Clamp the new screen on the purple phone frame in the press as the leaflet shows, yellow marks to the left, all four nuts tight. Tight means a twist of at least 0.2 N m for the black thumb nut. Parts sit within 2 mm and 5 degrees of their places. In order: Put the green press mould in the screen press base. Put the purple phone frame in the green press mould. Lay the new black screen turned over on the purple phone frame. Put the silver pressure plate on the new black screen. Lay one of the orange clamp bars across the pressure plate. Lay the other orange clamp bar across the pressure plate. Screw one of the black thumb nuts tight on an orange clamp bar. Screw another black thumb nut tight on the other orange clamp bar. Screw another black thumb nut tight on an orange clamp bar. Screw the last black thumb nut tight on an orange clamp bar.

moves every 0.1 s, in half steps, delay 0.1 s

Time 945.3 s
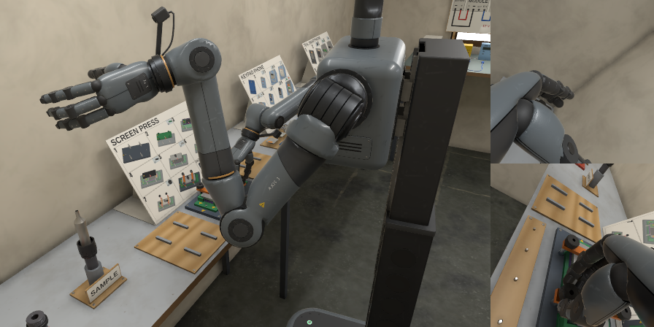C529 R495670532501600499416501446017t517530623i525564625m506563624r487542557e592604588 L427551411406517531528485595096t517513622i529394623m506393625r482393621e497627415

R501500498502604501500t503514496i499493498
R501500498502606501500
R498502499502608501500t503515496
R498500499502606501500e481582383
R498500499503606499500
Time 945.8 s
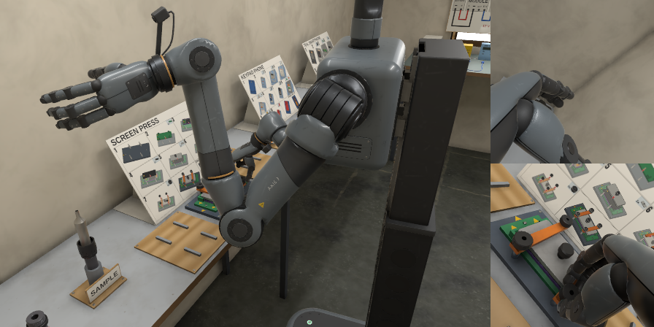C529 R495670532500600498409501541018t517529623i525564625m506563624r486542556e598631559 L427551411406517531528485595096t517513622i529394623m506393625r482393621e497627415

R498500499503608499500e446554386
R498500499503608499500
R498500499503606499500
R500500500503586499500
R501500498503544499500
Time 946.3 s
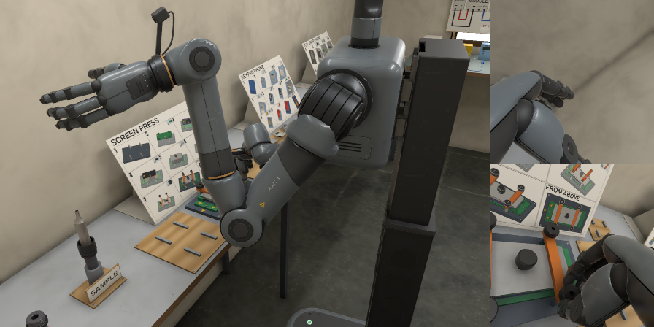C529 R494670533499600498476501597018t517529624i525564625m506563624r486542556e585641534 L427551411406517531528485595096t517513622i529394623m506393625r482393621e498627415

R500500500501512498500
hold
hold
Rt501508498i500496499m500497499
R500500500500494500500t500501500i500499500m500499500
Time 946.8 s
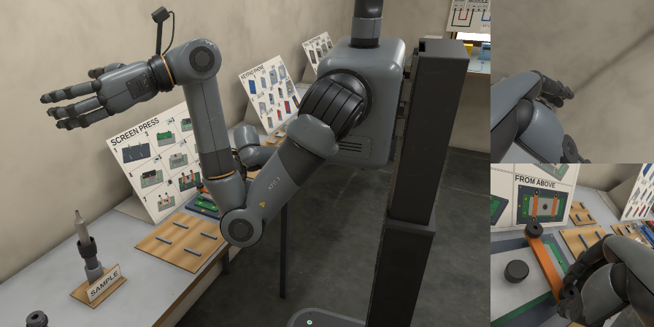C529 R494670533500600499496501600018t517529624i525564625m506563624r486542556e581641528 L427551411406517531528485595096t517513622i529394623m506393625r482393621e498627415

R500500500500478500500t500499500i500501500m500501500e514498528
R500500500500458500500t500499500i500502500m500501500
R500500500500430500500t500498500i500502500m500502500
R500500500500406500500t500498500i500502500m500503500e562476597
R502500501499396502500t500498500i500502500
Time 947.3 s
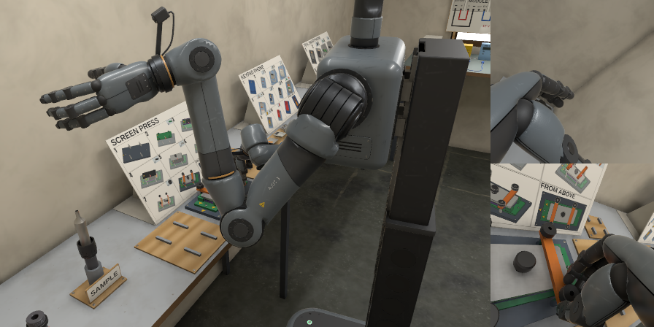C529 R494670532500600499455501589023t517526624i525567625m506565625r486542556e590638544 L427551411406517531528485595096t517513622i529394623m506393625r482393621e498627415

R502500501497394501500i500502500r500500501
R502500501498394499500m500501500e541434615
R500498500499394502500m500501500r500499505
R500498500499394502500r500498506
R500498500498396499500m500501500r500498507
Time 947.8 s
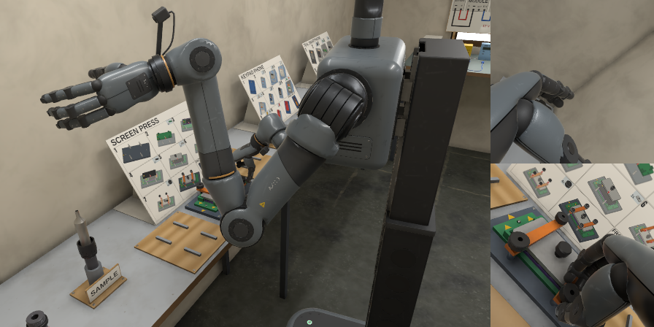C529 R495670532500600500402500520027t517525624i525569625m506568625r487542558e599625569 L427551411406517531528485595096t517513622i529394623m506393625r482393621e498627415

R500498500498398499500r500499505
R499498502497402501500
R499496504496408499500r500500502
R498496506498412499500
R498498506498412499500
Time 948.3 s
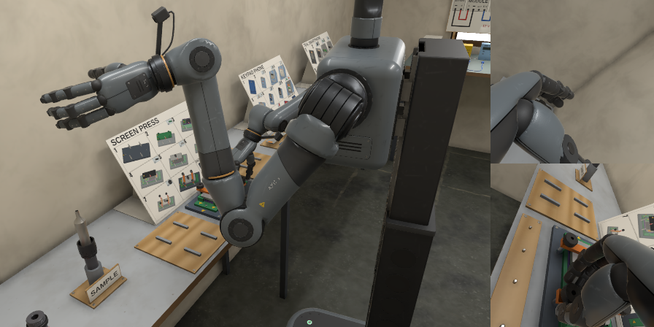C529 R495670532501600500427501431027t517525624i525569625m506569625r487540566e586597592 L427551411406517531528485595096t517513622i529394623m506393625r482393621e498627415

R499498502499408497500
R499496497498402499500
R499496497498398499500
R497496497499394497500
R497498497501394498500
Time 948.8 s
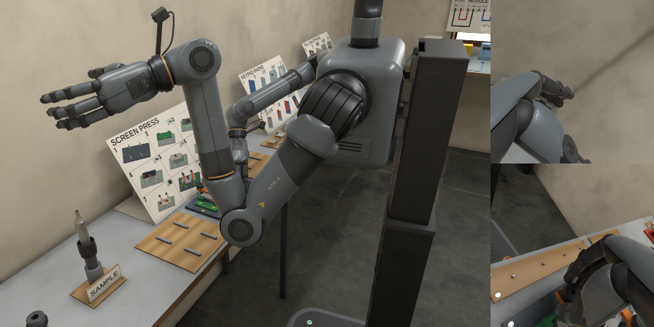C529 R495670533499600500519500402028t517525624i526569625m506569625r487540567e560593591 L427551411406517531528485595096t517513622i529394623m506393625r482393621e498627415

R498498499501394498500
R498498499501394498500
R499498497503392499500
R499500497503392499500
R498498499503406499500e446490467
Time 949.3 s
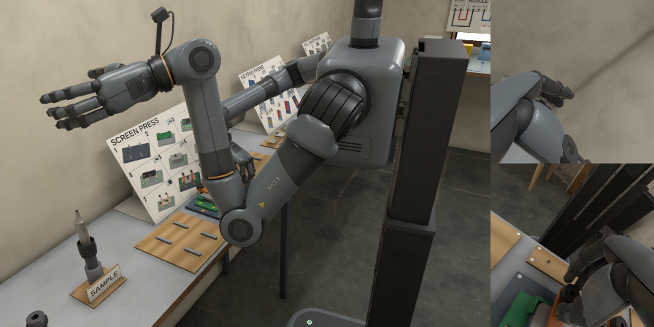C529 R495670533500600499593500463028t517525624i526569625m506569625r487540567e541595580 L427551411406517531528485595096t517513622i529394623m506393625r482393621e498627415

R498498499503448499500
R498498499503484499500
hold
R500500500500500500500
Rt500505500i500495500m500496500
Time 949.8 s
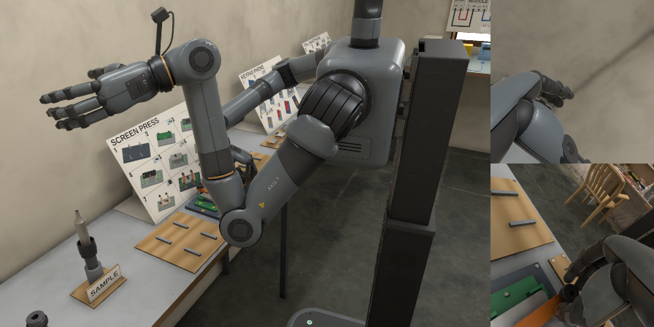C529 R495670533501600500600499496028t517525624i526569625m506569625r487540567e537594578 L427551411406517531528485595096t517513622i529394623m506393625r482393621e498627415

Rt500506500i499494500m500495500
R501500498500508500500i499494500m500495500
R502500501500526500500t500504499i500498499m500499499
R502500501500548500500t501512496i500494498m500496498r500500498
R502500501499574502500t502519494i499492497m500493497r500500497
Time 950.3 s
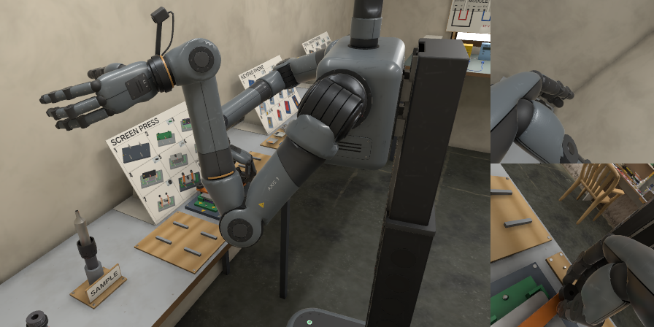C529 R495670533501600500599499487020t517528624i525564625m506564625r487540567e538594579 L427551411406517531528485595096t517513622i529394623m506393625r482393621e498627415

R502500501499596502500i499491497m500493497
R503498499500604500500t503519494i499490497m500493497r500500497e567498540
R503498499498604499500r500500497
R503498499497606501500i499491497r500500497
R503498499499606502500r500500497
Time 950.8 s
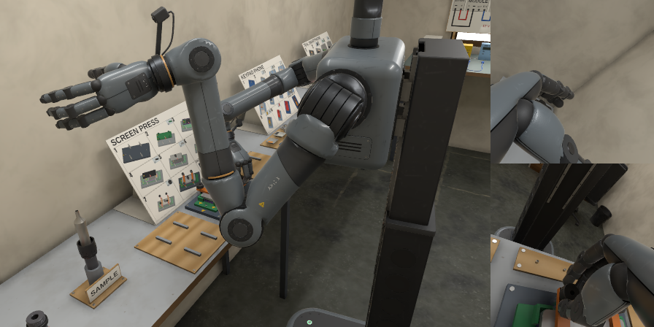C529 R495670533501600500554500416017t516530623i525563624m506563624r487540562e553595588 L427551411406517531528485595096t517513622i529394623m506393625r482393621e498627415

R500498500500606500500e585480529
R500500500500604500500t503518494r500501497
R500500500499598502500e583498511
R501500498499592502500e587524498
R501500498499592502500t503518494i499490497r500501499
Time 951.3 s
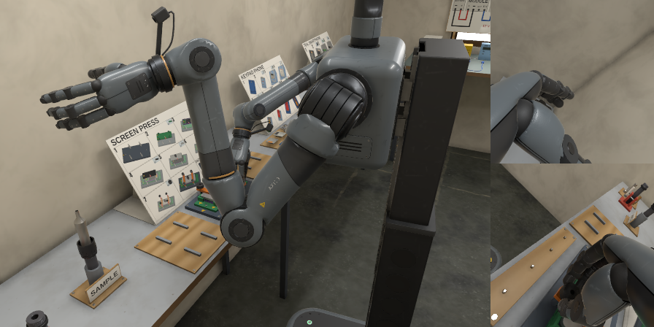C529 R495670532502600500451501413017t517531623i525564624m506564624r487541558e581594594 L427551411406517531528485595096t517513622i529394623m506393625r482393621e498627415

R501500498501592503500m500492497
R499500496501594503500t503519494i499489497r500501499
R499500497501600503500r500501499
R499498497501606503500
R498500499502608501500
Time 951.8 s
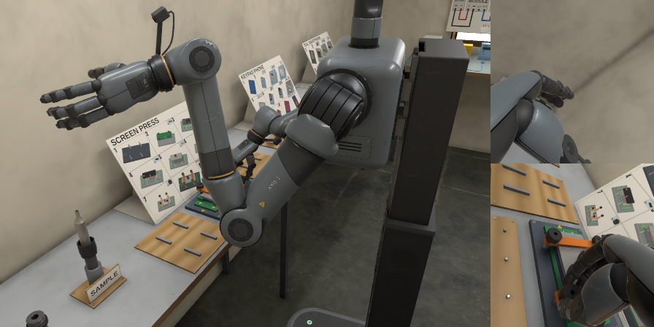C529 R495670532501600498401501485017t517530623i525564625m506564624r486543556e599618577 L427551411406517531528485595096t517513622i529394623m506393625r482393621e498627415

R498500499502608501500t502518494m500493497
R498498499504606499500
R497498501504606499500t502517495i499491497m500494498e457566386
R497500501503606499500
R499498502503606499500e433536394
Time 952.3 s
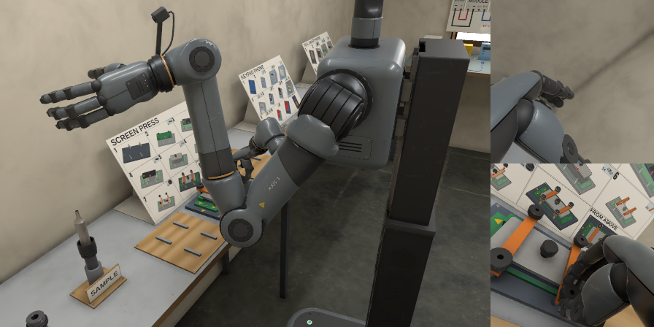C529 R494670532499600498436501577017t517530623i525564624m506563624r486543556e592638545 L427551411406517531528485595096t517513622i529394623m506393625r482393621e498627415

R499498502503606499500e424522408
R500498500503578499500
R500498500503534499500
R501498503t503514496i499493498m500496498 L502498505
Rt503511497i500494499m500497499 L503498503
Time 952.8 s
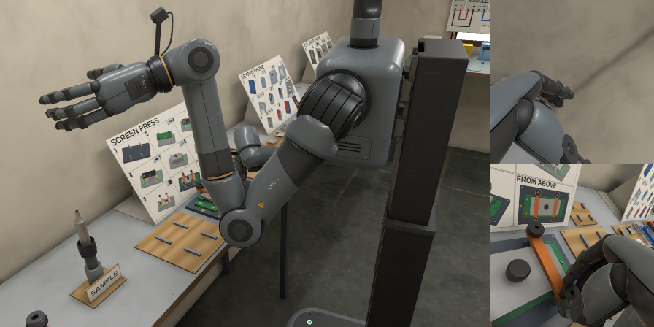C529 R494670532499600499496501600017t516530623i525564624m506564624r486543556e581641530 L427551411406517531528485595096t517513622i529394623m506393625r482393621e498627415

R502498501t502512496i499494498
R500498500t500506498i500497499m500498499 L501500498
R500498500500496500500t499500500i500500499m500500499
R500498500500484500500t499499500i500501500m500501500
R502498501500466500500t500499500i500502500m500502500
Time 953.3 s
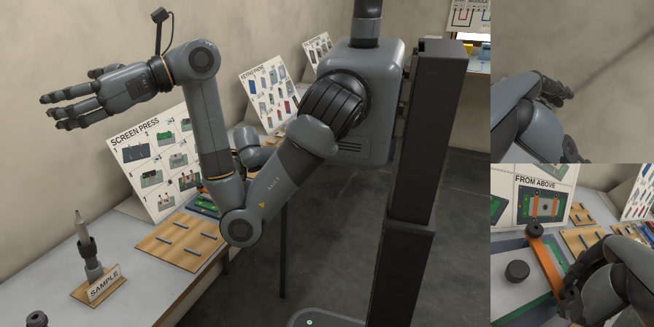C529 R494670533499600500495500600019t517528623i525564624m506564624r486543556e581641531 L427551411406517531528485595096t517513622i529394623m506393625r482393621e498627415

R502500501500442500500t500498500i500502500m500502500e538492562
R500500500500414500500t500498500i500502500m500503500
R501500503498398499500
R504500501498394499500m500501500e559448613
R503500499499394502500r500499503
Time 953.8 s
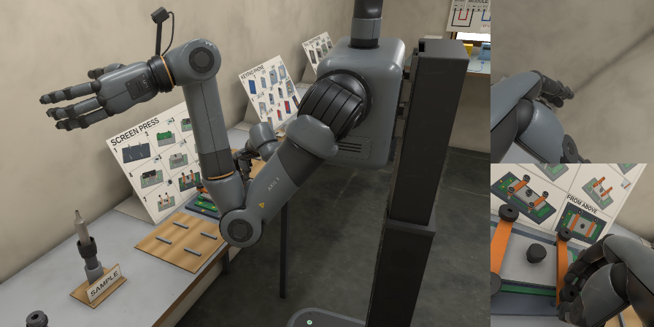C529 R494670533500600500437500578025t517526623i525567624m506567624r486543556e592637549 L427551411406517531528485595096t517513622i529394623m506393625r482393621e498627415

R501500498499394502500
R500500500498394499500i500501500r500499505e510410613
R500498500498394499500m500501501r500499505
R502498501498396499500r500499505
R502498501498400499500r500499505
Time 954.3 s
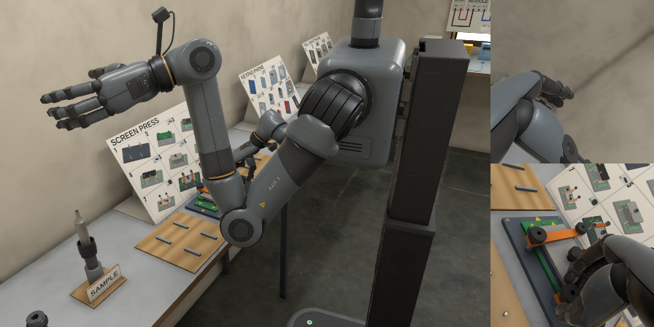C529 R495670532501600501403501478026t517525623i525568624m506568624r487541562e595609584 L427551411406517531528485595096t517513622i529394623m506393625r482393621e498627415

R499498502496404499500
R498498506496410499500
R498498506498412499500
R497498503498410499500e426472506
R498496499498406499500
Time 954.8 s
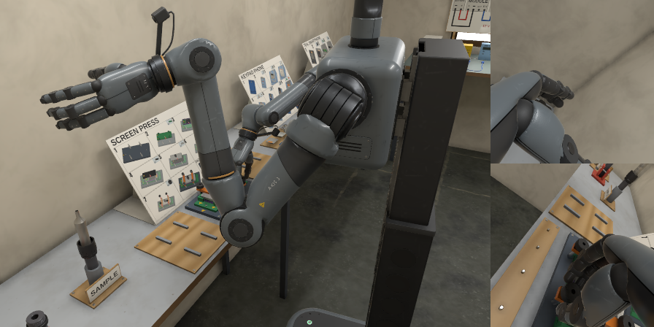C529 R495671533500600501456501410027t517525623i525568624m506569625r487540566e574590595 L427551411406517531528485595096t517513622i529394623m506393625r482393621e498627415

R499496497498400499500
R499496497499396497500
R499498497499394497500
R499498497499394497500
R499498497501392498500 L500500500
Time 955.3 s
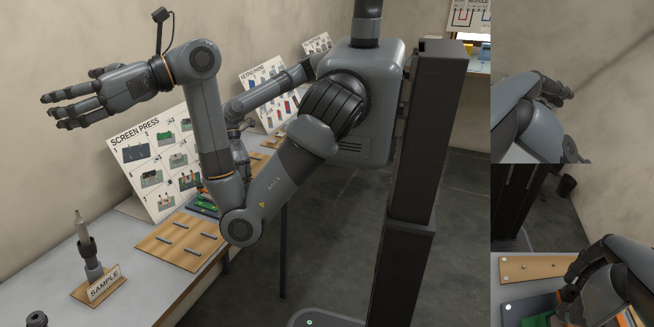C529 R495670533500600499548499413027t517525623i525568624m506569625r487540566e553594588 L427551411406517531528485595096t517513622i529394623m506393625r482393621e498627415

R498498499503392499500e421498458
R498498499503394499500
R498498499503396499500
R500500500503430499500
R500500500501472498500
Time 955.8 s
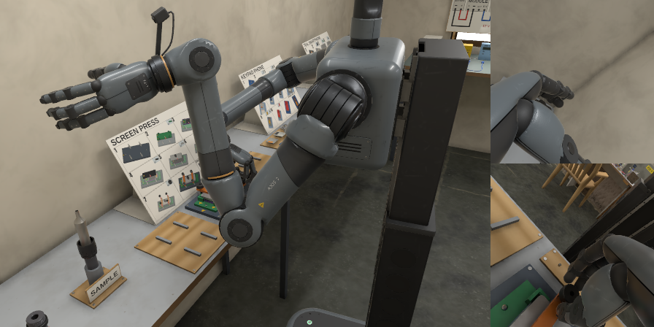C529 R495670533500600499599500484027t517525623i525568624m506569625r487540566e538594579 L427551411406517531528485595096t517513622i529394623m506393625r482393621e498627415

hold
hold
R501500498502502501500t500502500i500499500m500498500
R499500497501506503500t500505500i500496500m500495500
R501500498499520502500m500495500
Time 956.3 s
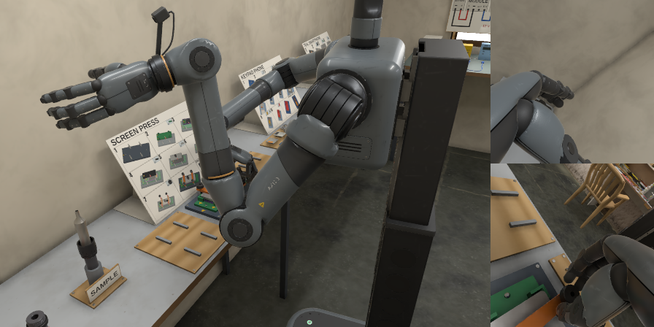C529 R495670533501600500600499496026t517526623i525568624m506568625r487540566e537594578 L427551411406517531528485595096t517513622i529394623m506393625r482393621e498627415

R502498501500542500500t500504500i500496500m500495500
R501500503500570500500t500505499i500498500m500498499e532498524
R502500501498594499500t502516495i500494498m500493497r500500498
R502500501498604499500t504525491i499490496m500489495r500500497
R502500501500606500500t504523492i499490497m500490496
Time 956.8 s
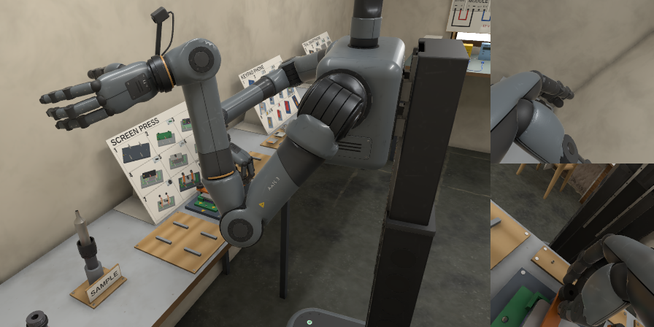C529 R495670533500600500585500447019t516529624i525565625m506564625r487540566e544594583 L427551411406517531528485595096t517513622i529394623m506393625r482393621e498627415

R504498499499606502500i499489497m500490496r500500497e583490541
R504500499497604501500r500500497
R503500499497606501500
R503500499500606500500t504520493i499490497r500500497
R503500499500600500500t504519494m500491496
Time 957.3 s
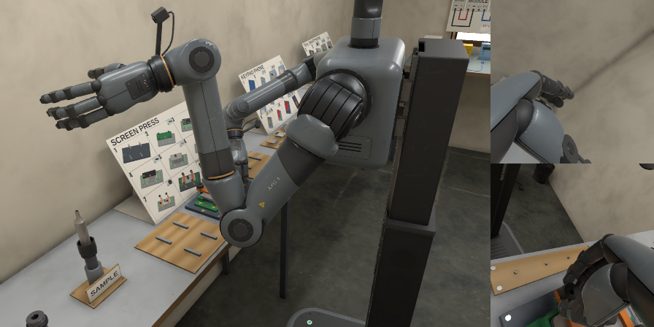C529 R495670533501600500500500400017t516530623i525564624m506563624r487540561e566592593 L427551411406517531528485595096t517513622i529394623m506393625r482393621e498627415

R503500497499594502500t504518495i499491498m500491497r500501497e587524498
R503500497499590502500m500492497e596562478
R503500497499592502500t504517495r500501498
R501502496501594503500i499492497r500501499
R501502496501600503500t503515495m500493497r500501499
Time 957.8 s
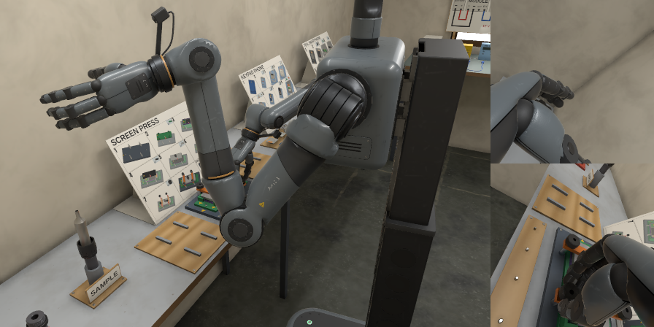C529 R495670532501600499416501446017t516530623i525565625m506563624r487542557e593606587 L427551411406517531528485595096t517513622i529394623m506393625r482393621e498627415

R501500496501606503500t503514496i499493498r500501499
R499500497502608501500t503515496
R499500497502608501500t503517495i499491498m500492497
R499500497502608501500
R498500499502606501500e461564385
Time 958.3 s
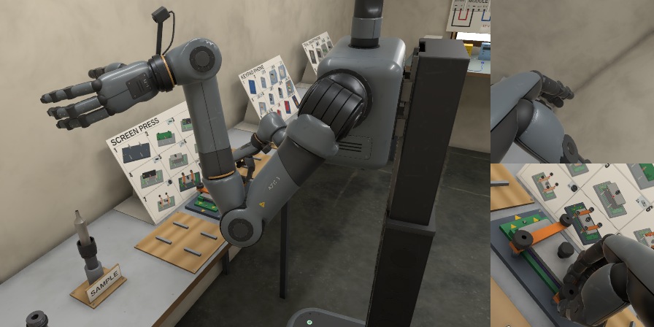C529 R495670532500600498405501532018t517530623i525565625m506563624r486543556e600628563 L427551411406517531528485595096t517513622i529394623m506393625r482393621e498627415

R498500499503606499500
R498500499503606499500e432538390
R497500501503606499500t503516495i499492497m500494497e422522406
R498500499503586499500
R500498500501544498500
